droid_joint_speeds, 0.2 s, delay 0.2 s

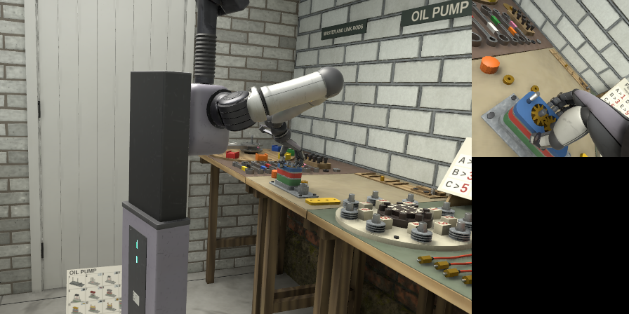R joints 117 32 57 130 -122 -72 121, 432 -23 938, 2 9 -100, 97 -24 0, 51, tips 13 8 105, 18 71 105, 3 71 105, -11 71 102. Torso joints 775. Base. Camera -648 -1105 1203, 60 79 -16, 80 -60 6

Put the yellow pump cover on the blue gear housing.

[0.00, 0.00, 0.00, 0.00, 0.00, 0.00, 0.00, 0.20, 0.000, 0.007, 0.000, 0.000, -0.009, 0.000, 0.000, 0.000, 0.000, 0.000, -0.009, 0.000, 0.000, 0.000, 0.000, 0.00]
